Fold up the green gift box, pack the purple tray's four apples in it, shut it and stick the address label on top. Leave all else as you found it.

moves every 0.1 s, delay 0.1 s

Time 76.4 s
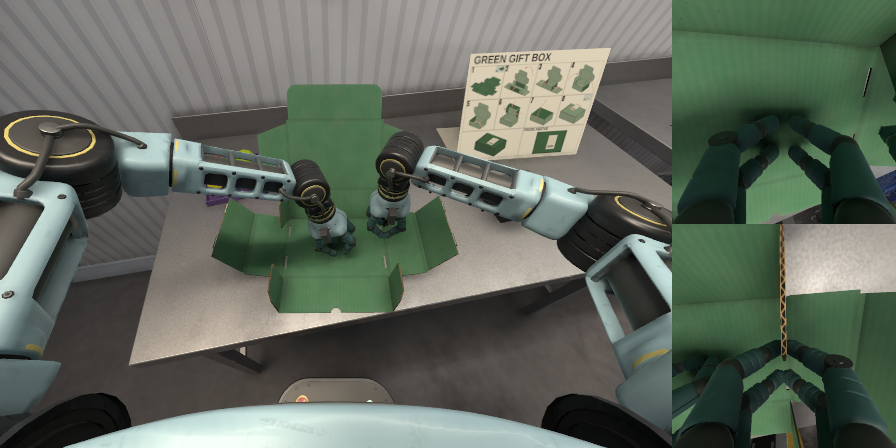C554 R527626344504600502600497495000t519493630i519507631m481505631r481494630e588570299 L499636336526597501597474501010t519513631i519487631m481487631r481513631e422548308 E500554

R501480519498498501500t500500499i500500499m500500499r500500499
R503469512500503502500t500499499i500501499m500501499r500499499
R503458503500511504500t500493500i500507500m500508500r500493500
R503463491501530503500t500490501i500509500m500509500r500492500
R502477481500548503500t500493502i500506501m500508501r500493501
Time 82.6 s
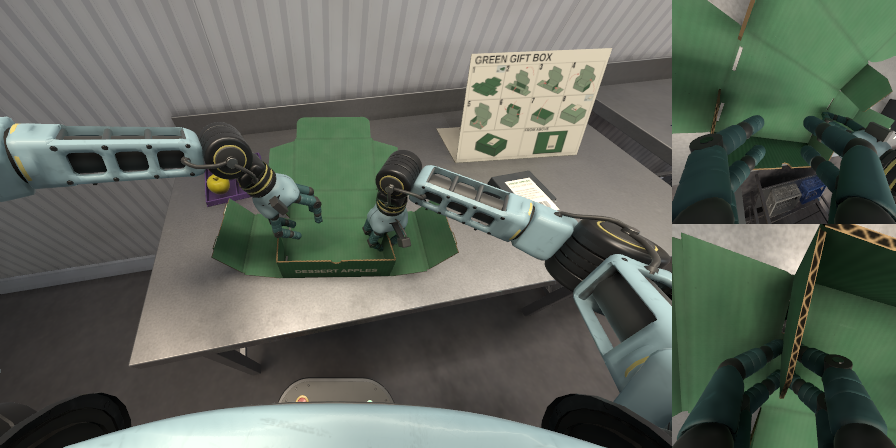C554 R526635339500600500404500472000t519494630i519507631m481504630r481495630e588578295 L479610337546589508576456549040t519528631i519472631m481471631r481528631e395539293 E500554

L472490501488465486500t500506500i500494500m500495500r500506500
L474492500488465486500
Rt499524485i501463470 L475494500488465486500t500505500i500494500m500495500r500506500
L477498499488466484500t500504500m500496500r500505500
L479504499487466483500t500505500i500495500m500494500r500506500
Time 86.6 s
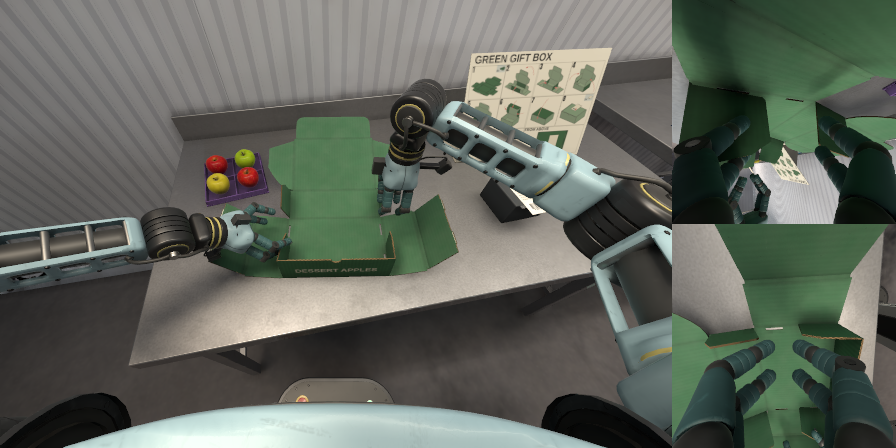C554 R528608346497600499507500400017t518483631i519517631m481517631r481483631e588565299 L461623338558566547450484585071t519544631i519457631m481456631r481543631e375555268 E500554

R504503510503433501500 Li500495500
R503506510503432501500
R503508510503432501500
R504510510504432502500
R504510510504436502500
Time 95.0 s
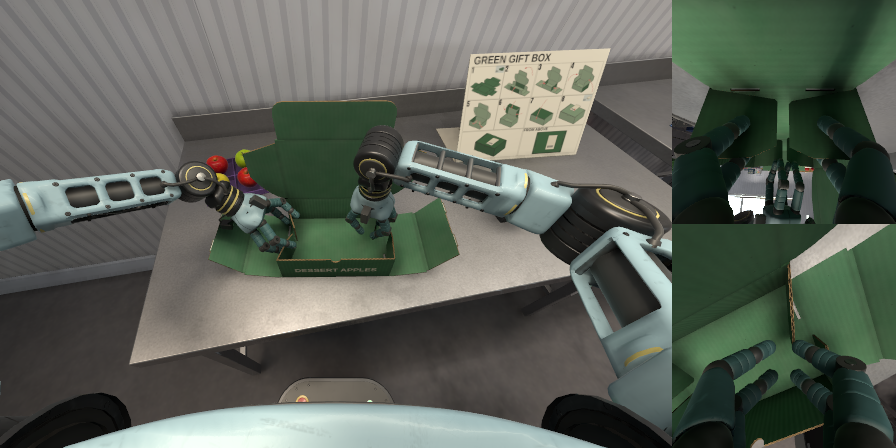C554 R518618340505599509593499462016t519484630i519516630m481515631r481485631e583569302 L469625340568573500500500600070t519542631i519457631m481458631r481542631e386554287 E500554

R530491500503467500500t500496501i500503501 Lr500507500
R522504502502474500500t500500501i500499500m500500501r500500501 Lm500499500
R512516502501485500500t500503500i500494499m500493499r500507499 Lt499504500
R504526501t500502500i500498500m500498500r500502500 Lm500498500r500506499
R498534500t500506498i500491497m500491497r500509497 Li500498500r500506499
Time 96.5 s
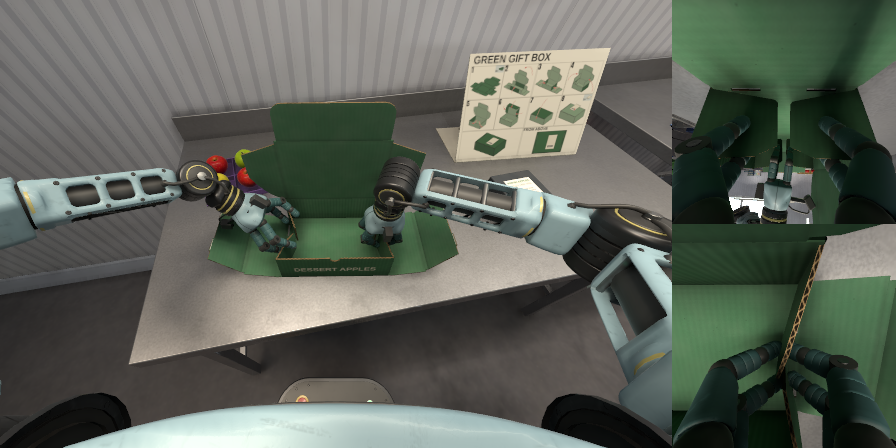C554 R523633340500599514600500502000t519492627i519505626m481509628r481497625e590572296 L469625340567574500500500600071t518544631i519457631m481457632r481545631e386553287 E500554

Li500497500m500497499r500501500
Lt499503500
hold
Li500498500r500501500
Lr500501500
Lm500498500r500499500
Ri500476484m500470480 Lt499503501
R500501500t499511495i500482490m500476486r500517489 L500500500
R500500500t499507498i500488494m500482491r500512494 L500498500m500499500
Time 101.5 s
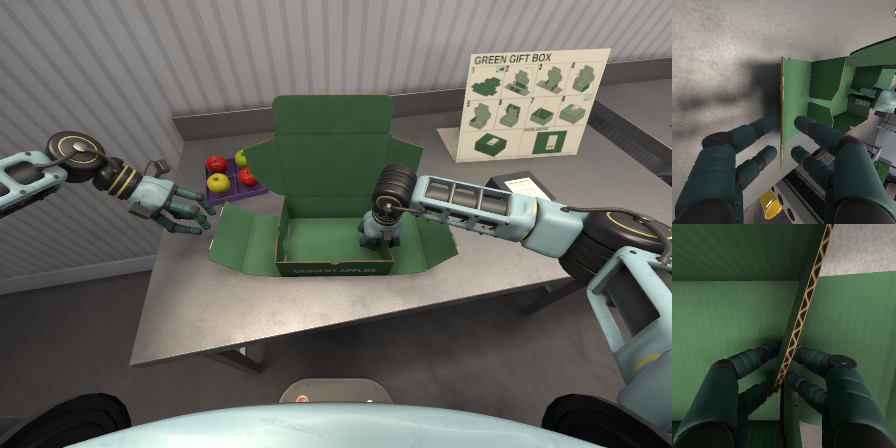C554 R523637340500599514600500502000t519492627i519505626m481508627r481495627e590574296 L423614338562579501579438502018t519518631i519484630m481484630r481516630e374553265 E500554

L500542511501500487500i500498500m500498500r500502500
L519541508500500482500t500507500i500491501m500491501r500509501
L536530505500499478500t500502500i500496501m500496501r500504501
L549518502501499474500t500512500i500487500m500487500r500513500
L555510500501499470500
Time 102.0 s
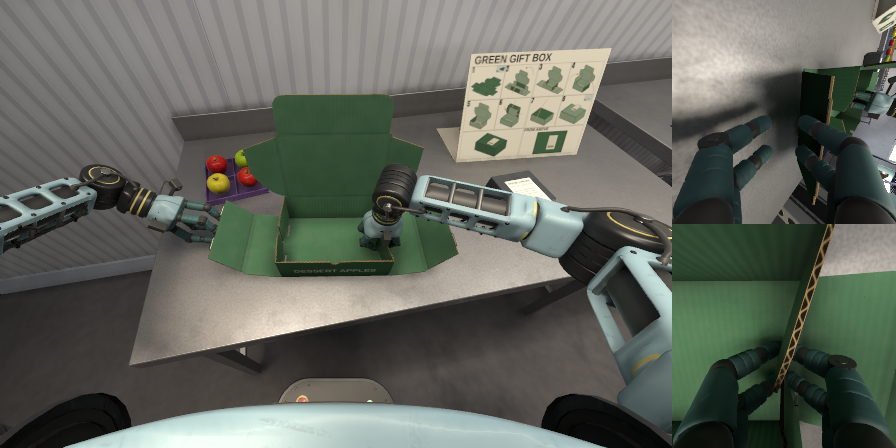C554 R523637340500599514600500502000t519492627i519505626m481508627r481495627e590574296 L426628343578563500563422501028t519523631i519478631m481479631r481522631e379561273 E500554

Ri501476484m501471480r501527481 L543505500501499475500i500491500r500509500
L525502500
Lt499502500
hold
hold
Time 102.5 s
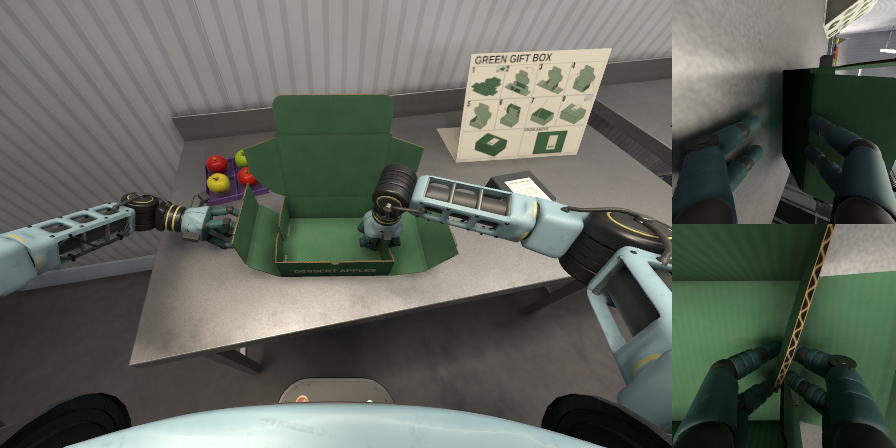C554 R523637340500599514600500502000t519492627i519505626m481508627r481495627e590574296 L441631343593537502537407501048t519532631i519468631m481468631r481532631e383570277 E500554

L509496499500500496500t500504500i500497500m500497500r500503500
L517493499501499491500t500508500i500494500m500494500r500507500
L527487498502494487500t500513500i500491500m500491500r500512500
L532482498504488488500t500510500i500495500m500494500r500510500
L533478497505484500500t500506500i500493500m500493500r500513500
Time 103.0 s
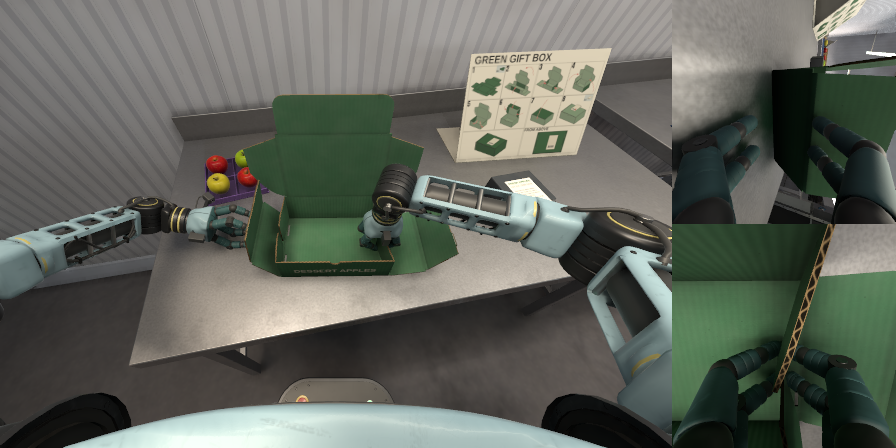C554 R523637340500599514600500502000t519492627i519505626m481508627r481495627e590574296 L446628343596529504529404500060t518540631i519463631m481463631r481536631e383571277 E500554

L531477497505483514500t500501500r500511499e480473477
L529479496506483526500t500499500e482463482
L528483496506484531500m500498500
L530486498506489532500r500502500
L533489500505494531500i500499500r500499501e516445534
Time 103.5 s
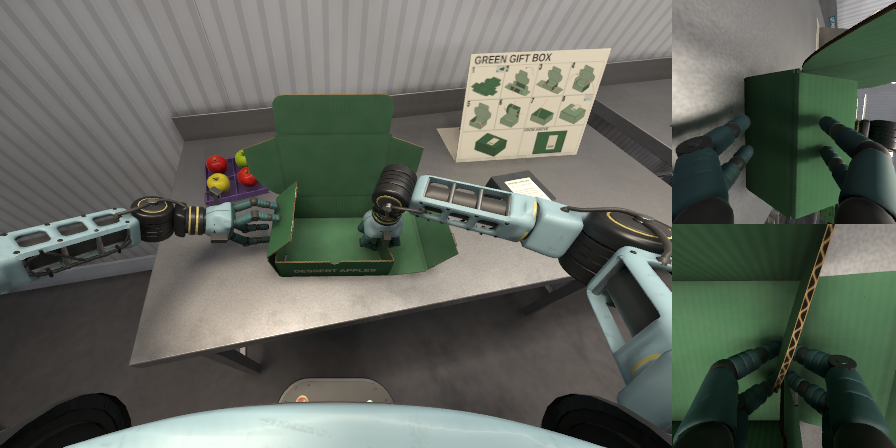C554 R523637340500599514600500502000t519492627i519505626m481508627r481495627e590574296 L460620342581551530553415502071t518544631i519457631m481457631r481550630e376557270 E500554

L530492502503498529500r500498501e528440545
L519495503502499521500r500497501
Lr500496501
Rt499516492i501476484m501470480r501527480 Lr500496501
Lr500496500
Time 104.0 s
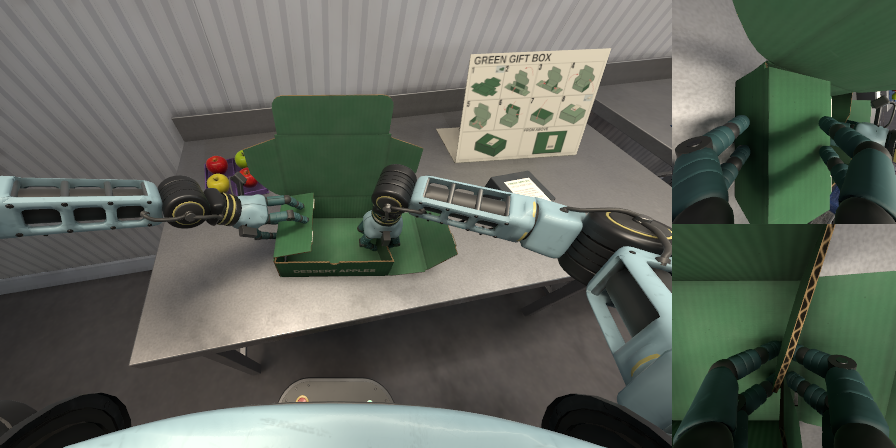C554 R523637340500599514600500502000t519492627i519505626m481508627r481495627e590574296 L469618342561571535576435501072t518544631i519456631m481453631r481548631e383541282 E500554

Lm500503500r500496500
Lm500504501r500495500
hold
L500501500r500495500
L501501501m500504500
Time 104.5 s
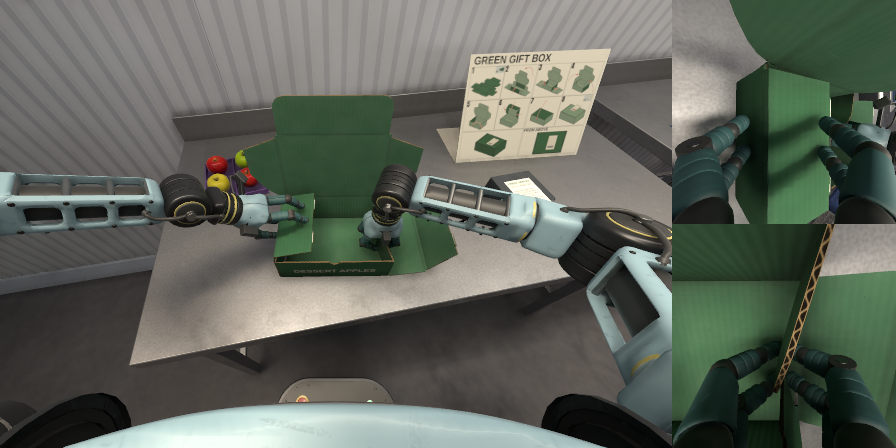C554 R523637340500599514600500501000t519492627i519505627m481508627r481495627e590574296 L469618342560572535577436501072t518544631i519456631m481454631r481546631e384541282 E500554

Lm500504500r500495500
Lm500504500
Lm500505500
hold
Lr500496501
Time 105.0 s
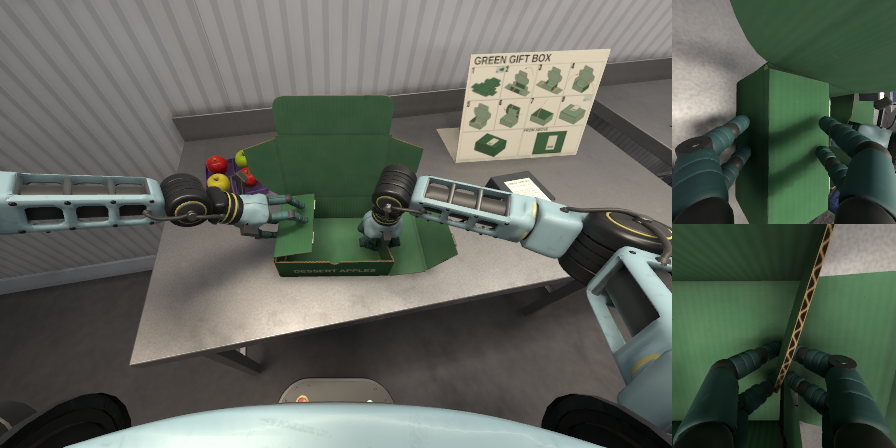C554 R523637340500599514600500501000t519492627i519505627m481508627r481495627e590574296 L469618343560572535577436501072t518544631i519456631m481455631r481544631e384541282 E500554

L502502500500500503500t500497500i500504500m500505500r500494500
L503506500500500509500t500493500i500509500m500510500r500489500e509498510
L504508500500500514500i500509500r500490500e511500513
L503510500500500517500e511503514
L503509501500500517500e512505515
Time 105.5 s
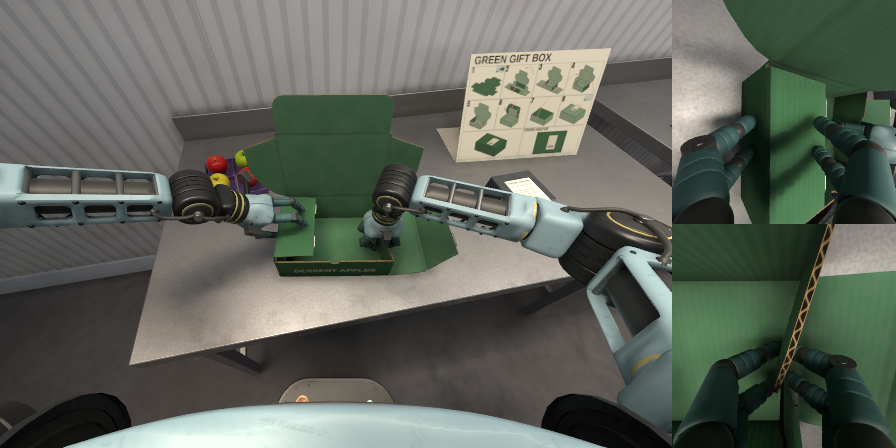C554 R523637340500599514600500501000t519492627i519505627m481508627r481495627e590574296 L470620343552578535583445501058t518538631i519464631m481459631r481539631e386540285 E500554

L503509501500500516500e514507516
L502508500501499514500e513506514
L501507500501499512500e512503512
L501507500502499511500t500493499i500508499m500510499r500491499
L500506500502499510500
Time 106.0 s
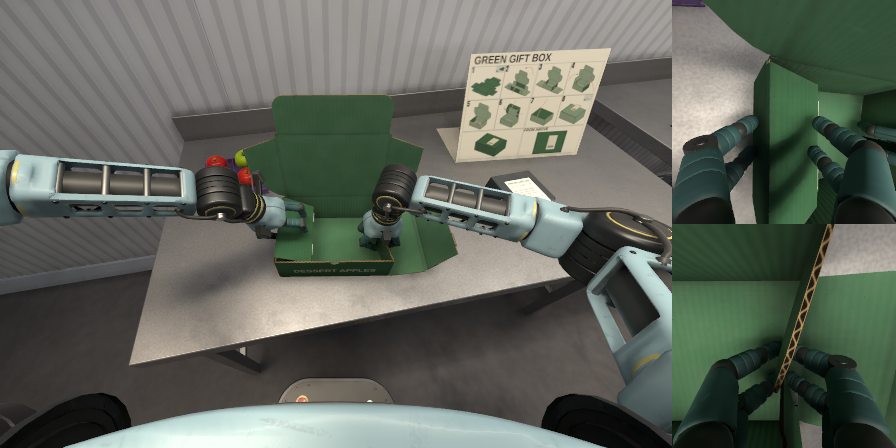C554 R523637340500599514600500501000t519492627i519505627m481508627r481495627e590574296 L470624343533588535593464501055t518537631i519466631m481463631r481535631e391542290 E500554

L499506499502499510500t500494499i500507499m500509499r500492499
L499505499502499509500t500497500
L499505499502500509500m500506500
Ri501476484m501470479r501528480 L499505499503500508500t500498500i500504499m500506500r500494499
L498505499504499507500t500493499i500510498m500512498r500488498
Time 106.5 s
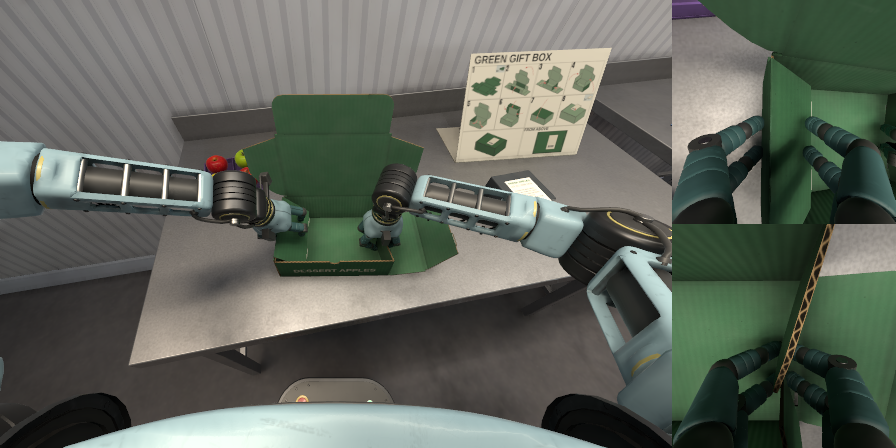C554 R523637340500599514600500501000t519492627i519505627m481508627r481495627e590574296 L469626343519590539598479501040t518529630i519473630m481470630r481528630e396540295 E500554

L498504499504499507500t500492499i500511498m500513498r500487498
L498504499504499507500t500492499i500511498m500513498r500487498
L499505498504500507500t500494499i500510498m500511498r500488497
L498507498506500509500i500510497m500511497r500490497
L496511497510499512500t500497499i500510497m500511497r500490497
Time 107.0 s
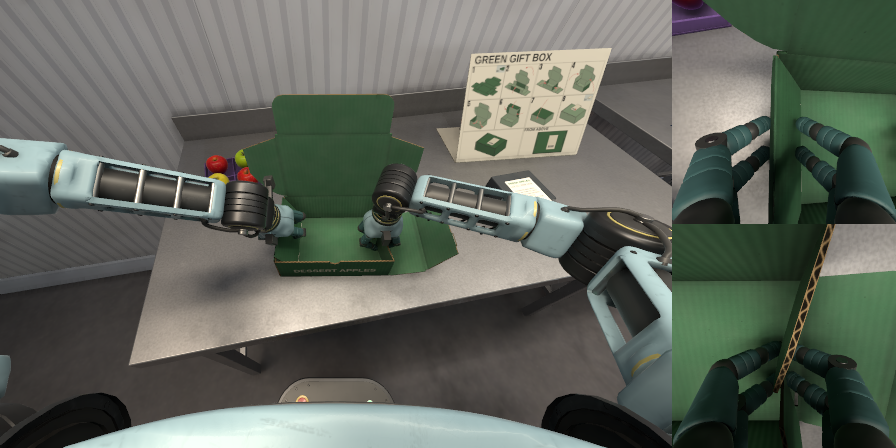C554 R523637340500599514600500501000t519492627i519505627m481508627r481495627e590574296 L468627342510589544599489501022t518519629i519481629m481479629r481520629e399540297 E500554

L496513496513499511500t500497499i500510497m500511497r500489496
L496514496513499507500t500497499i500509497m500510497r500488496
L498511497510500503500t500497499i500509497m500509497r500488496e508509506
L498508498i500509496m500509497r500487496
Lt500497499i500509496m500509497r500487496
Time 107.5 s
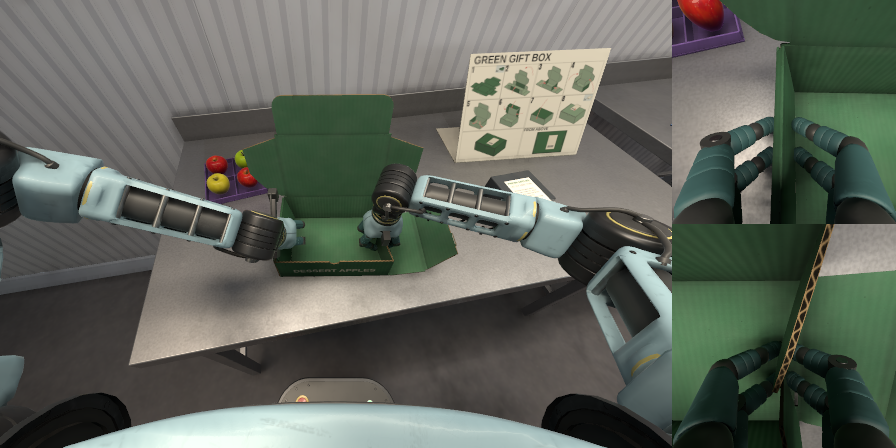C554 R523637340500599514600500501000t519492627i519505627m481508627r481495627e590574296 L466631342499581558600500502013t518515627i519486628m481486627r481516628e403544300 E500554

L499505498i500510496m500510496r500487495
Lt500497499i500511496m500510496r500486495
L500505498i500512495m500511495r500486494
Lt500496499i500512495m500512495r500485494
L500505498t500496498i500513494m500513494r500484493
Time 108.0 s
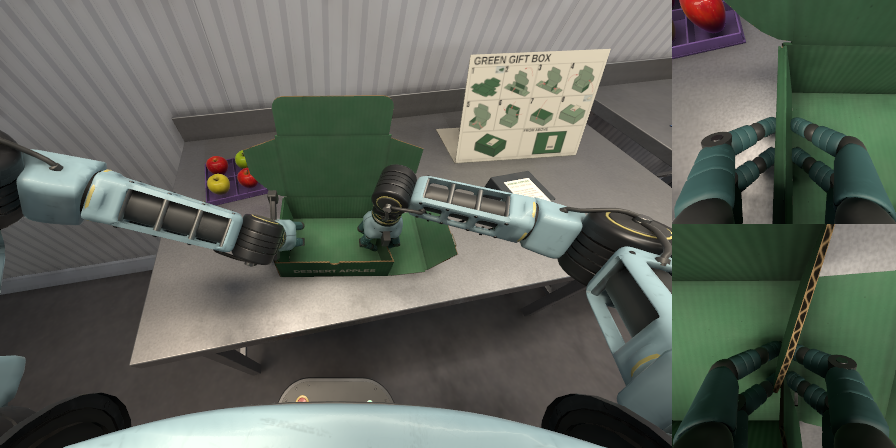C554 R523637340500599514600500501000t519492627i519505627m481508627r481495627e590574296 L466631342499581559600500502009t518513627i519488627m481488626r481514627e404544300 E500554

L500506498t500495498i500514493m500513494r500484493
Li500515493m500514494r500483493
L500507498t500495498i500515493m500515494r500483492
Lt500494497i500516492m500516493r500482491
Lt500493497i500517492r500481491
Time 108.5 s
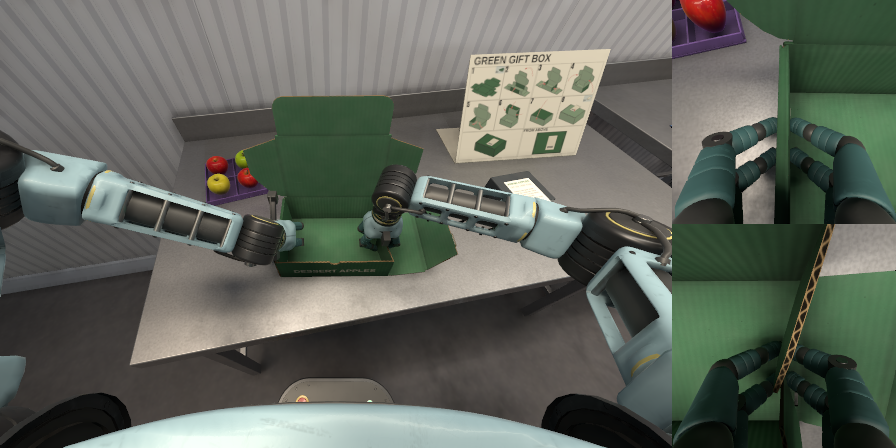C554 R523637340500599514600500501000t519492627i519505627m481508627r481495627e590574296 L465632342499581559600500502006t518511626i519490626m481489626r481512626e404544300 E500554

L501506498i500517491m500517492r500481490
Lt500492496i500518490m500518491r500480489
Li500519490m500519490r500479489
R500504499 Lt500491496i500520489r500478488
R500503499 Li500521488m500520488r500478487
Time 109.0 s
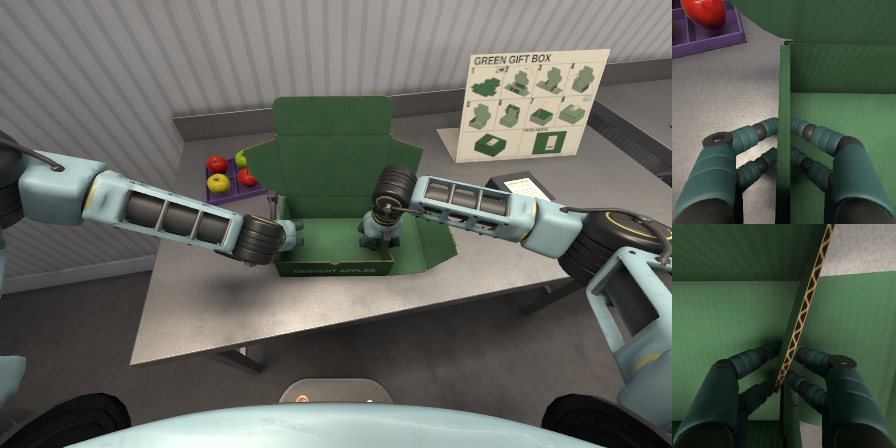C554 R523637340500599514600500501000t519492627i519505627m481508627r481495627e590574296 L465632342499581559600500502005t518511626i519490626m481490626r481511626e404544300 E500554

R500501499t500511495i501482490m501475484r501523485 Lt500491495r500478487
R500499499t500508497i501486493m501479488r501519489 Lm500520489
R503489500t500504499i500493497m500489495r500510495
R507473500t500501500i500500499m500499500r500501500 Lt500491496
R511455500500500500500t500499500i500501500m500501500r500499500
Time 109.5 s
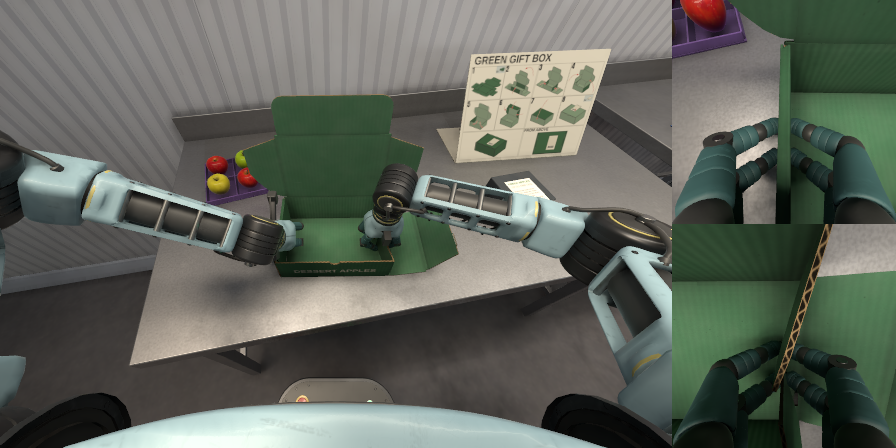C554 R524636340500599514600500501000t519491628i519506627m481508627r481494627e590574296 L466632342499581559600500502003t518510625i519491625m481491625r481510626e404544300 E500554

R512443500498500500500t500500499
R516440500495500504500t500500499m500500499 Lm500518490r500477487
R521445499492499512500t500499499i500500499m500500499r500500499
R530456496490499523500i500501499m500501499r500499499
R541468493491498532500t500497501i500505501m500503501r500495501
